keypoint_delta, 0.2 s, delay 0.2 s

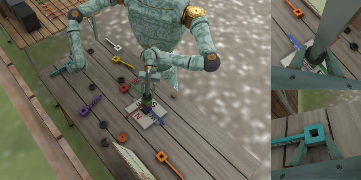R -436 1140 1021, -49 67 56, 75 0 66, 43. L 55 992 683, -13 67 -73, -98 0 18, 44. Base. Camera 1871, -1 81 58, 100 1 0

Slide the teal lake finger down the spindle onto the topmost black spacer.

R501500500507499507492500494 L500517500476500504523500495 B500500500
